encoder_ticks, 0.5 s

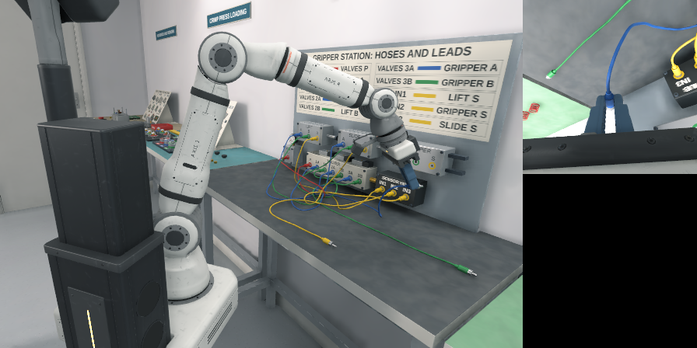R joints 62 11 99 -7 41 13, 320 -524 156, 16 -47 -87, 95 32 0, 11. Torso joints 345. Base. Camera -528 -422 408, 90 32 -30, 34 -94 2
2753,2174,3172,1971,2511,2199,11,345,0,0,2048

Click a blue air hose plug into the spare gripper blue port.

2700,2131,3167,2109,2561,1936,0,345,0,0,2048
